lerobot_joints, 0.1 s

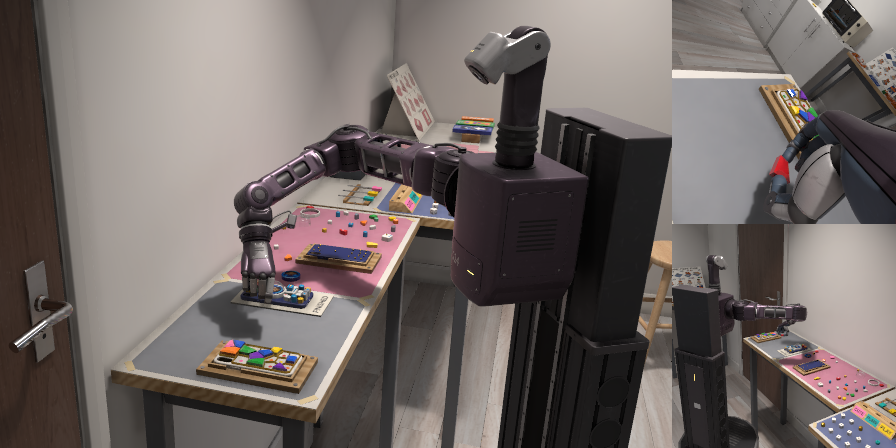R joints 92 70 -107 102 123 -57 -71, 421 -240 879, 0 0 -100, 5 100 0, 7, tips 14 24 90, 15 52 92, 6 36 60, -9 34 53, -18 33 49. Torso joints 624. Base. Camera 612 1012 1500, -24 -91 -34, -97 24 3
{"j1.pos": 91.6, "j2.pos": 70.0, "j3.pos": -107.3, "j4.pos": 101.5, "j5.pos": 123.3, "j6.pos": -57.4, "j7.pos": -70.8, "grip.pos": 9, "thumb_x.pos": 14.2, "thumb_y.pos": 24.4, "thumb_z.pos": 90.0, "index_x.pos": 14.7, "index_y.pos": 52.5, "index_z.pos": 92.0, "middle_x.pos": 5.6, "middle_y.pos": 36.3, "middle_z.pos": 60.3, "ring_x.pos": -8.7, "ring_y.pos": 34.3, "ring_z.pos": 53.3, "little_x.pos": -17.6, "little_y.pos": 32.8, "little_z.pos": 48.6, "t1.pos": 623.5, "forward.pos": 0.0, "left.pos": 0.0, "turn_left.pos": 0.0}

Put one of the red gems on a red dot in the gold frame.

{"j1.pos": 89.6, "j2.pos": 60.9, "j3.pos": -104.8, "j4.pos": 97.0, "j5.pos": 125.7, "j6.pos": -65.2, "j7.pos": -81.3, "grip.pos": 8, "thumb_x.pos": 14.2, "thumb_y.pos": 25.0, "thumb_z.pos": 89.6, "index_x.pos": 14.8, "index_y.pos": 50.6, "index_z.pos": 91.4, "middle_x.pos": 5.6, "middle_y.pos": 36.4, "middle_z.pos": 60.2, "ring_x.pos": -8.9, "ring_y.pos": 34.5, "ring_z.pos": 53.1, "little_x.pos": -18.1, "little_y.pos": 32.8, "little_z.pos": 49.0, "t1.pos": 623.5, "forward.pos": 0.0, "left.pos": 0.2, "turn_left.pos": 0.0}
